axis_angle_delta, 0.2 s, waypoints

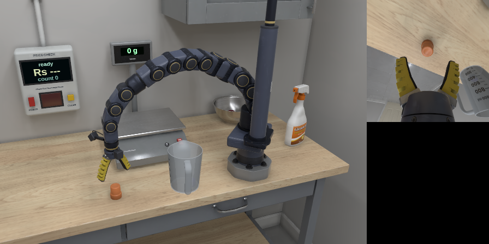R 360 360 99, 0 -1 -100, -34 -94 1, 70. Camera -245 1134 721, 38 -82 -42, -91 -42 1

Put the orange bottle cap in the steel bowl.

position: 0.0 0.0 -1.8; rotation: -0.25 0.86 0.45 0.7; gripper: 6.8
